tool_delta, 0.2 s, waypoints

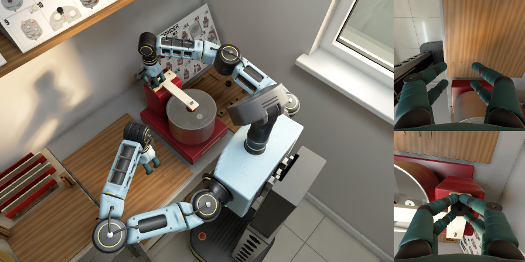R -177 1034 875, 0 100 0, -80 0 60, 0, tips 19 -9 128, 19 7 128, -19 14 130, -19 -13 130. L -179 1042 493, 0 100 0, -72 0 69, 43, tips 19 30 131, 19 -29 131, -19 -29 131, -19 29 131. Base. Camera 1311, 1 85 52, 100 -1 0

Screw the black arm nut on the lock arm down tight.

R496501499500500574500t500502499i500497499m500486494r500515494 L499500500500500500499t500501500i500500500m500500500r500500500 B500500500
